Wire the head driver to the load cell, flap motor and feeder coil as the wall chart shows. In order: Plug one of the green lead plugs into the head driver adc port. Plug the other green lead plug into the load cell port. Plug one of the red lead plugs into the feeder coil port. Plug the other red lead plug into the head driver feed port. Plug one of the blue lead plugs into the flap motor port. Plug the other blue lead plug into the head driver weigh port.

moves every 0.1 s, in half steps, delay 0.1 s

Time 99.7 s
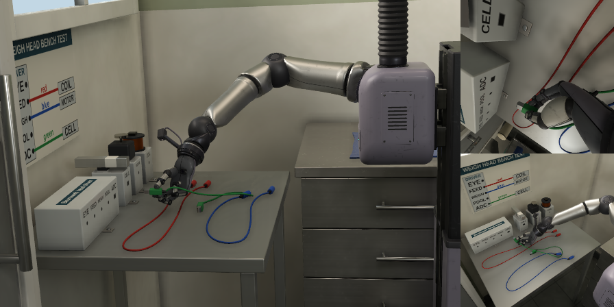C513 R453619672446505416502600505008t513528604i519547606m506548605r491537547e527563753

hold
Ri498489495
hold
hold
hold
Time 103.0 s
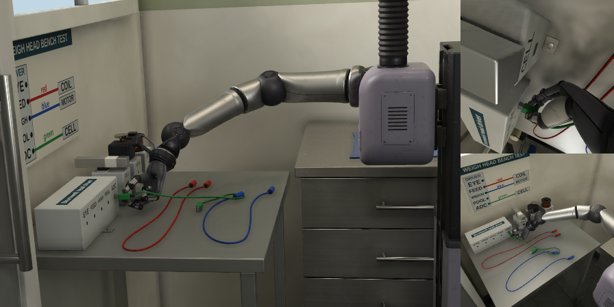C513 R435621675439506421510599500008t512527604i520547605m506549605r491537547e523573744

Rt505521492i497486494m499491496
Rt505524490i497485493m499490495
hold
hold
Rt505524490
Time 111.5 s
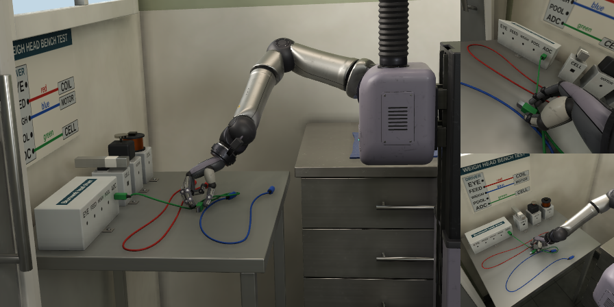C513 R476629682495589455400499510017t513525604i520551606m506558606r491534555e532553758

Rt500501500i500494499
Rt500505499i499496499m499495499
Rt501516495i498492497m499489497r500500498
R502504501t503524490i497488495m498485495
R503496500t503524489i497487494m498485494r500500497
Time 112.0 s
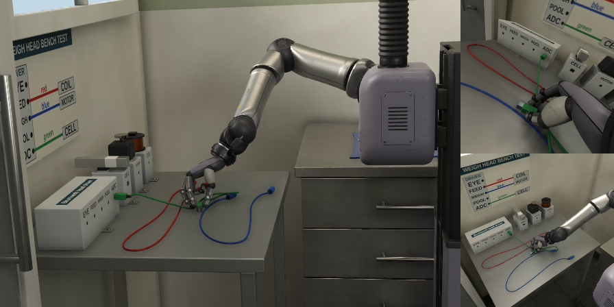C513 R476629682495589455400499510011t512528604i521548606m506556605r491534554e532553758

R504482501i496486494m498487495
R506454499502506494500t505520491i496485494r500500498
R500422500501512488500r500500498
R497392500503524477500r500500498
R493376502503534464500
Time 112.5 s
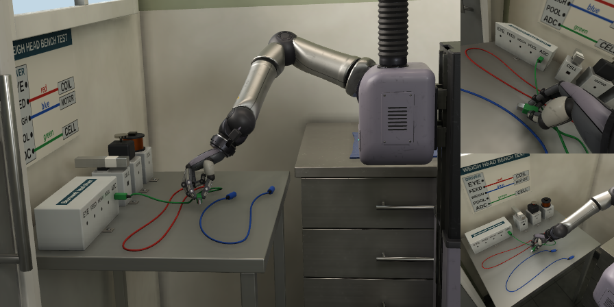C513 R476624683496590456401501512007t510530603i520548606m504552604r491534551e533549757

R485384509499548449500r500501498
R479406517493560437500e506462469
R476436522481568430500
R472460526472572428500r500501498
R471480531464572432500
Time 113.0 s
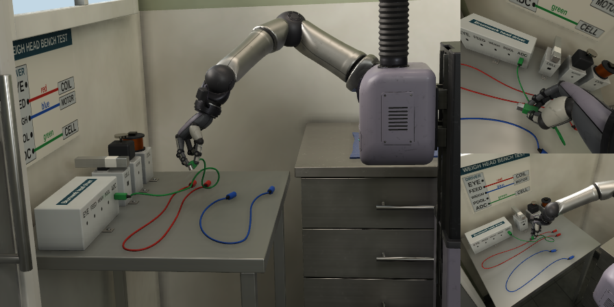C513 R472604686511587451418536545007t510530603i520548606m504552604r491535549e536536751

R469490534457574439500
R470498535449576445500
R469504537444576452500e493554538
R469510537439578461500e502556552
R467514535436578468500e512556560
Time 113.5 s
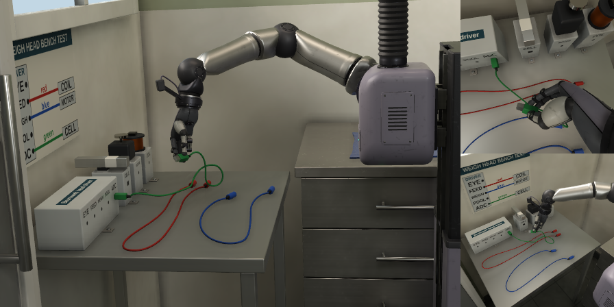C513 R466602691509562422467576556007t510530603i520548606m504552604r491536547e533543753

R466520534434580477500e521554564
R464528533433580486500e525558565
R457544530432580493500
R446560527436576501500
R438576521446564504500
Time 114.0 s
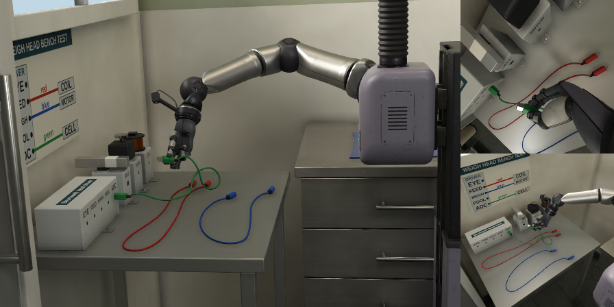C513 R457606697469523408500597524007t510530603i520548606m504552604r491536547e536554765

R435586515461550505500
R444576510476534504500
R459560507485520503500
R478534503493512502500
R490516500496506502500
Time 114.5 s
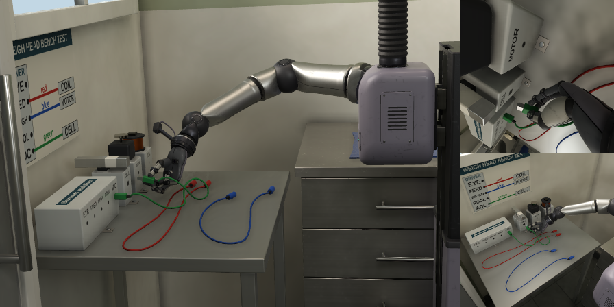C513 R446618700445503417501600502007t510530603i520548606m504552604r491536547e535568766

R497504498
hold
hold
hold
R501498498501502493500
R500496500501504486500
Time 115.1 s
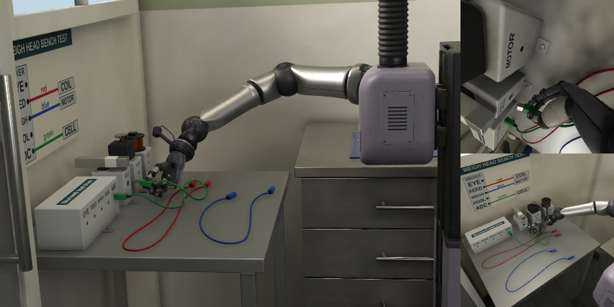C513 R445620701442501418500600500007t510530603i520548606m504552604r491536547e534570766

R498494499501506476500
R497494500500506467500
R497496498499506466500e484490478
R496496499499506472500
R498498499500504480500
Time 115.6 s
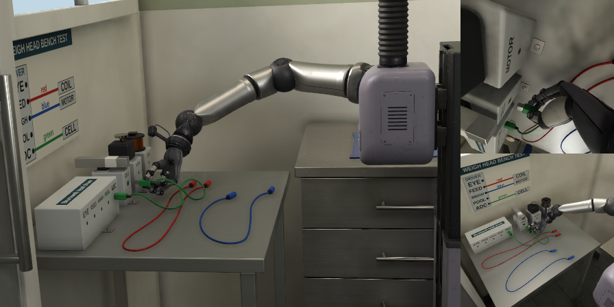C513 R444620701441510420517598500007t510530603i520548606m504552604r491536547e532567763

hold
hold
hold
hold
R496498499
R490498500498500499500
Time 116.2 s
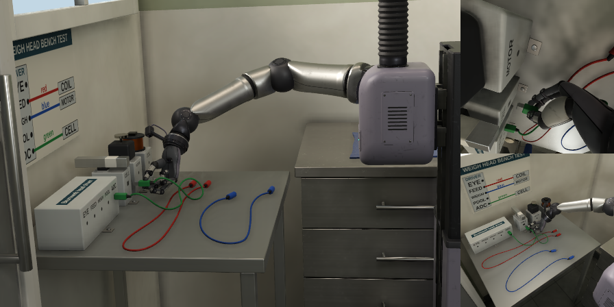C513 R444620701440514421524597500007t510530603i520548606m504552604r491536547e531567761

R484498501
R482498501
R480496500
R482496501
R486496499
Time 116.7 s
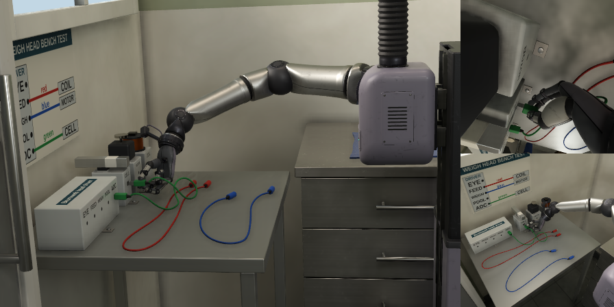C513 R440620702441514421525597499007t510530603i520548606m504552604r491536547e530568759

R487498500
hold
R493496499
hold
hold
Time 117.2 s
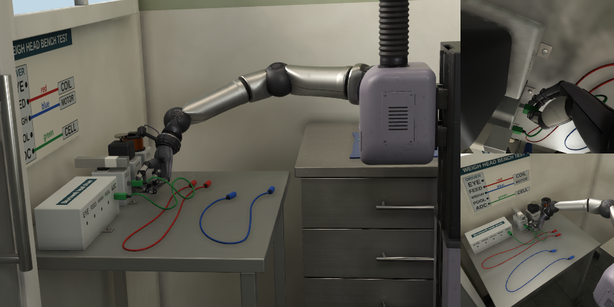C513 R439620702441514421525597499007t510530603i520548606m504552604r491536547e528569757

hold
R494496498t508532481i496479489m500484492
R491496498500500503500t511541470i494473485m500478488
R488496499501500506500t511541469i494472484m500478487
R486494499t511541469m499477486
R483492499501500508500t512541469i493472483m499476486
R480490500501502508500i493471483m499476486
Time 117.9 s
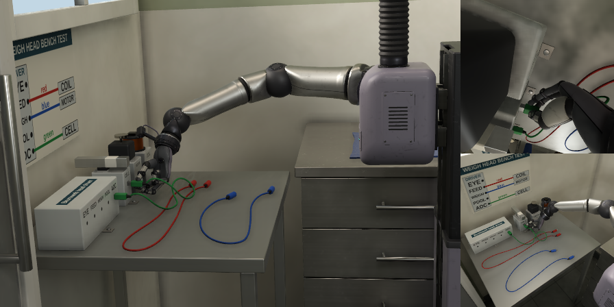C513 R439620702441514420524597500005t508532602i520548606m505552604r491536547e528570756

R480490500501502508500
R477488500
R474488500499502504500
R472486501
R469486501
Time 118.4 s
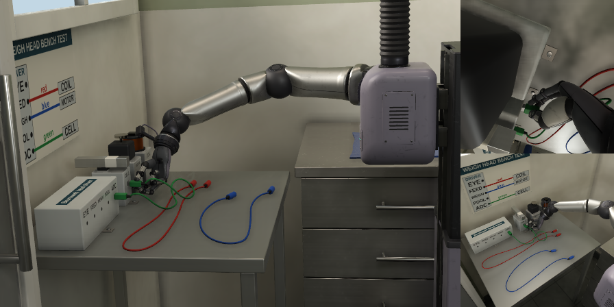C513 R437620703441513420521598501005t508533602i520549606m505553604r491536547e528570756

R467484500499504502500
hold
hold
Rt514538472i493470483
hold
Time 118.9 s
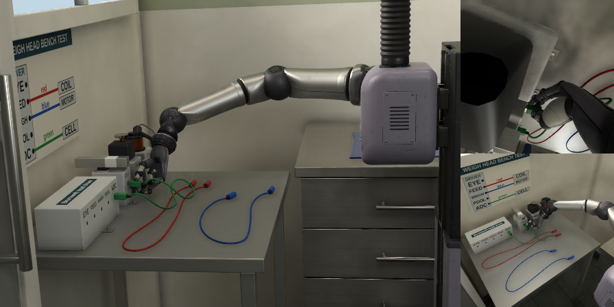C513 R436620703442514420523597500004t505535601i520550606m505554605r491536547e527571753

hold
hold
R485490496499502507500
R494492495
R502494494
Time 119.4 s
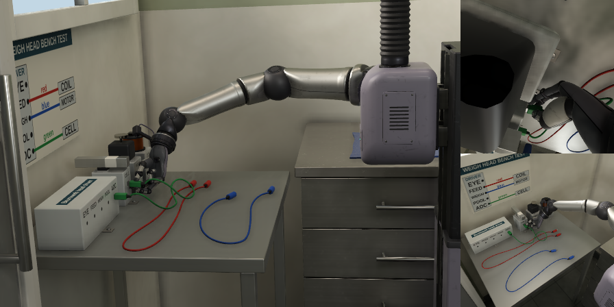C513 R436620703442514420523597500003t504536600i521550607m505554605r491536547e526571753

R508496493500504503500
R508496493500502500500
hold
hold
hold
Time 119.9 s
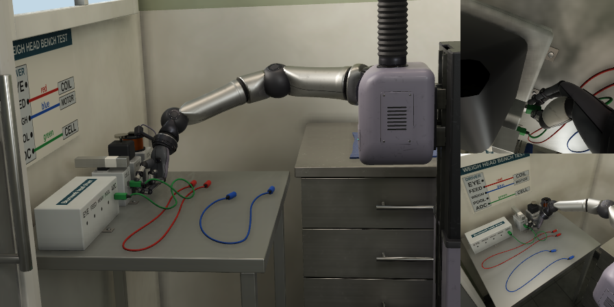C513 R437620703441513421523597499004t505535601i521549607m506554605r491536547e528570756

Rt511531481i494477489m498480490
R505494496t503512495i498492497m499493497
Rt500499500i500501500m499501500
R502496497t499498500i499502500m498502500
Rt499497500i499502500m499503500
Rt500497499i499503499m499504499
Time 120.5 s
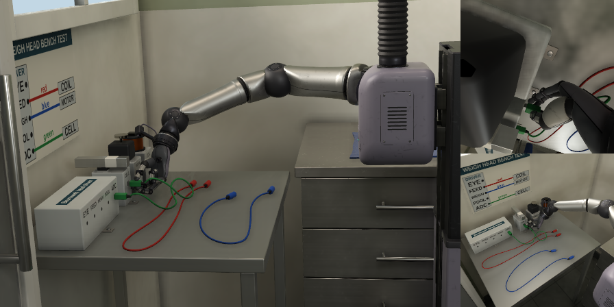C513 R437620702441513421523597499009t506533602i522552607m507556606r491536547e528569756

Rt503491501i499507498m499505499r500499504
Rt505492503i499505499m499502500
Rt505494503i499502500m500498501r500499505
Rt504497502m500496501r500499504
Rm500497500r500499504
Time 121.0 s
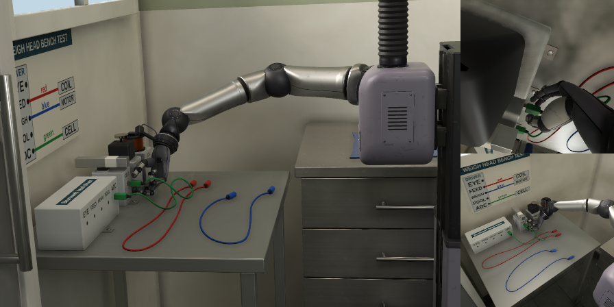C513 R437620702441513421522597499023t510523604i520558606m505560605r491535551e528569756

hold
Ri500499500
R502498497499500504500
R504498498501500508500
R505500496501498516500
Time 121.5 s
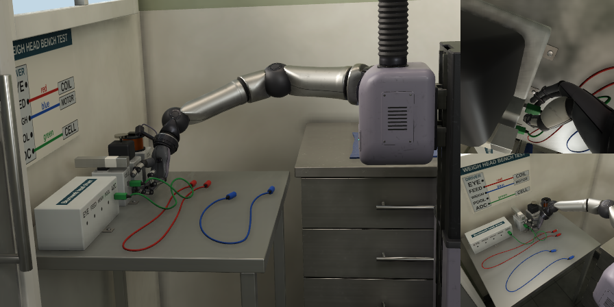C513 R437620702441513421522598499022t512522605i520557606m505557605r492534555e528569756

R506502495501496521500
R506504495499494527500
R506504495501494528500
R506504495500496526500
R505500496500496520500
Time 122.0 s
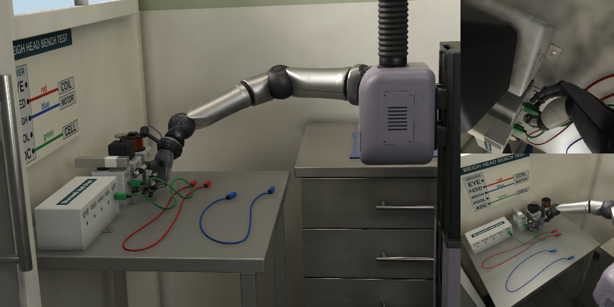C513 R438620702442504419507600500022t512522605i520557606m505557605r492534555e530571760

hold
hold
R502500497
hold
hold
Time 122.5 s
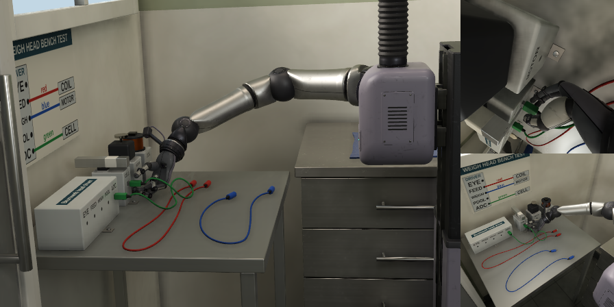C513 R438620702443500418500600500022t512522605i520557606m505557605r492534555e531573761

hold
Rt501504500i500494500m500496500
Rt501505500i500493500m500495500
Rt500505500i500493499m500495500
Rt500505500i500493499m500495500
Rt500505500i500498500m500495500
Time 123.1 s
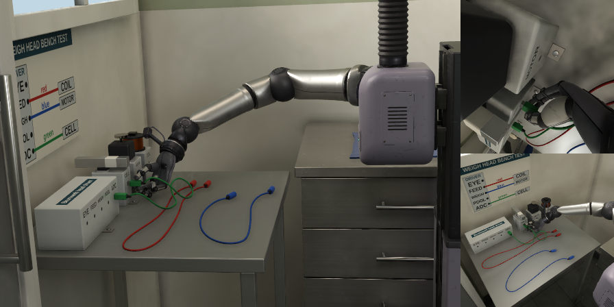C513 R438621702443500418500600500012t513527605i520551606m505552605r492534555e531573761

Rt500500499m500494500
R501496498t501506498i499495498m500497498
Rt502516494i498490496m499494496r500500498
Rt503525490i498487495m499491494
Rt503526489i498487495m499490495r500500497
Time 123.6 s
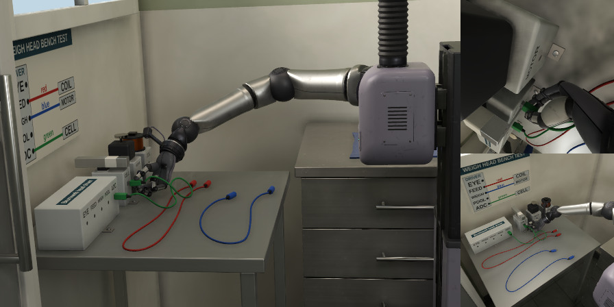C513 R438620702443500418500600500008t513528604i520549606m505549605r492534554e531573761

hold
Ri497486494r500500498
Rt502524489r500500498
Rr500500498
hold
Ri496486494r500501498
hold
Rt503529486i495483493m500487493r500501498
Rt506541472i494476487m499480487r500501499
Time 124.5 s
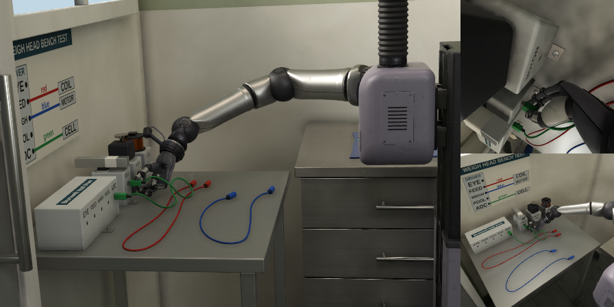C513 R438620702443500418501600500007t513529604i521549606m505549605r492534549e531573761

R500496497501500498500t508544466i495473484m498478485r500501499
R496496499501500496500t508545466i496472484m497477486r500501499
R491494498501500493500m498477485
R487494500499500492500
R484492501
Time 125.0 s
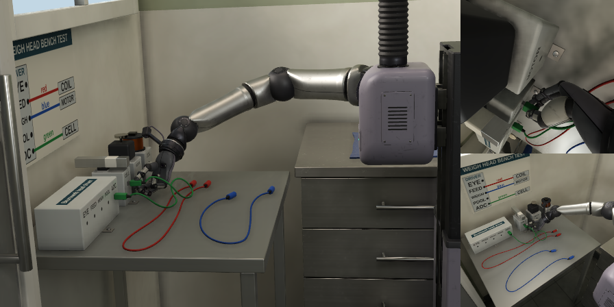C513 R438620702443501418502600500006t512530604i520549606m505549605r491536547e531573761

R482492501498502493500
R478492503499502494500
R473490502499502494500
R470490502499502494500
R468490503498502496500
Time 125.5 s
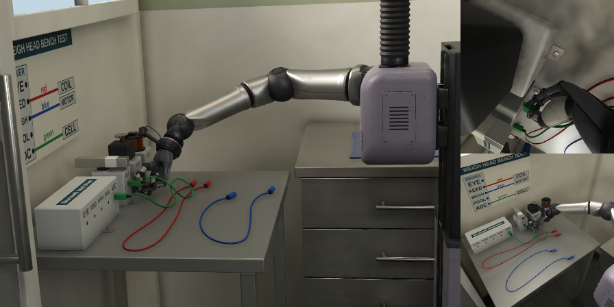C513 R438620702444504417508600500006t510531603i520549606m505549605r491536547e529573758

R468488503498504496500
R468488503
hold
hold
hold
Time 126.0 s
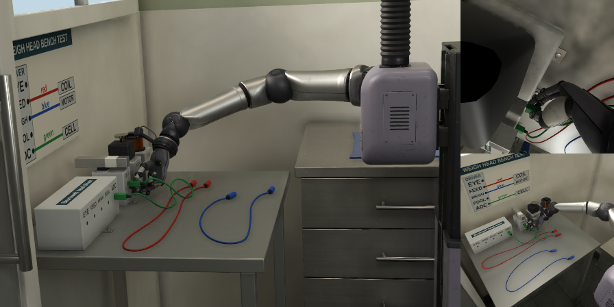C513 R436620702444506417513599499005t506533602i520549606m505552605r491536547e527573755

hold
R488494499501504511500
R500496497501504518500e515504527
R508500496502502524500
R514500495502502524500
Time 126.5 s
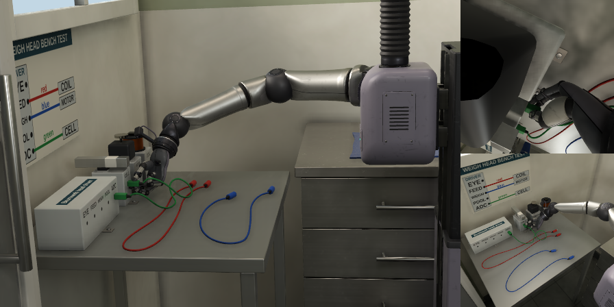C513 R436620702444506418511599500005t507532602i520549606m505551605r491536547e528573756

hold
R511498496
hold
R508498496
hold
